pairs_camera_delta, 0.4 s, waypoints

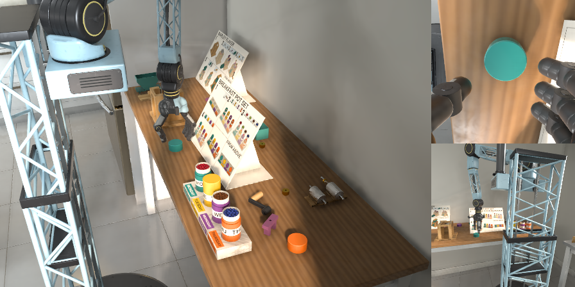R -165 -34 1864, 3 87 50, 94 -20 29, 75, tips 0 -50 176, 30 48 178, 0 48 178, -30 48 178. Base. Camera 969, -3 -87 -50

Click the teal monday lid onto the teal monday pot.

position x=-8 y=+3 z=+26 rotation rx=+0.0 ry=+0.5 rz=+0.3 grip=-1 thumb thumb_x=+0 thumb_y=+0 thumb_z=+0 index index_x=+0 index_y=+1 index_z=+0 middle middle_x=+0 middle_y=+0 middle_z=+0 ring ring_x=+0 ring_y=+0 ring_z=+0 | base forward=+0 left=+0 turn_left=+0.0
